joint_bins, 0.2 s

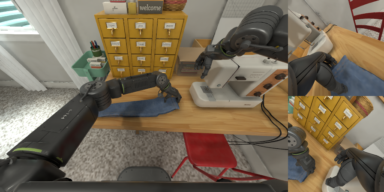R joints 132 63 -112 119 -96 74 -123, 491 -244 1021, -1 0 -100, 100 0 -1, 53, tips 13 6 105, 18 72 106, 3 72 105, -11 72 103, -24 74 92. L joints 78 0 -91 64 99 -50 -33, 509 -175 787, 1 -3 -100, 0 100 -3, 66, tips 13 0 104, 18 -78 105, 3 -79 105, -11 -79 102, -23 -80 90. Torso joints 599. Base. Camera 132 -2 1267, 66 0 -75, 0 -100 0

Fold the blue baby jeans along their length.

128 128 128 128 128 128 128 168 128 128 128 128 128 128 128 128 128 128 128 128 128 128 128 125 129 127 128 127 130 127 208 128 128 128 128 128 128 128 128 128 128 128 128 128 128 128 128 128 128 128
